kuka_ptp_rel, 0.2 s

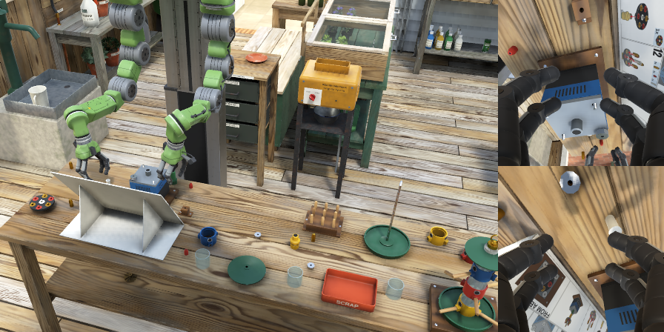R joints 5 -7 41 66 150 120 -21, 509 -189 94, 7 19 -98, -92 40 1, 54, tips 18 -35 147, 18 35 147, -18 35 146, -18 -35 147. L joints 0 -2 50 60 135 145 -69, 514 150 170, -5 -20 -98, 97 -26 0, 44, tips 18 30 146, 18 -30 147, -18 -29 146, -18 30 147. Torso joints 799. Base. Camera 1854 829 1270, -78 -22 -58, -28 96 1

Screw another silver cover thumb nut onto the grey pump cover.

R: PTP_REL {A1 3.72, A2 1.89, A3 -3.50, A4 -3.64, A5 3.33, A6 -4.66, A7 -9.79}
R: GRIP(54.2)
L: GRIP(43.8)
